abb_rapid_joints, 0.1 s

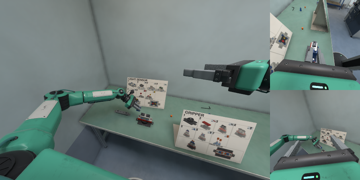R joints 70 38 -21 142 -107 86 46, 437 -103 1506, 64 70 -32, 71 -69 -11, 110. L joints 68 44 -91 86 -48 45 -80, 612 114 1038, -2 -81 -58, -100 3 0, 15. Torso joints 835. Base. Head 15 40. Camera 139 23 1636, 74 20 -64, 26 -96 0
T_ROB_R: MoveAbsJ [69.8,37.7,-20.8,142.0,-107.4,85.9,45.7], vmax, fine, tool0;
T_ROB_R: g_MoveTo 110.0;
T_ROB_L: MoveAbsJ [67.6,44.1,-91.2,85.9,-48.3,45.3,-79.5], vmax, fine, tool0;
T_ROB_L: g_MoveTo 14.8;
Set_torso [835.0];
Set_base [0.0,0.0,0.0];
Set_head [15.3,39.5];

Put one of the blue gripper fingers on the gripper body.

T_ROB_R: MoveAbsJ [69.8,37.8,-20.7,142.0,-107.4,85.9,45.8], vmax, fine, tool0;
T_ROB_L: MoveAbsJ [66.7,43.7,-91.1,85.1,-48.5,45.0,-80.3], vmax, fine, tool0;
T_ROB_L: g_MoveTo 0.3;
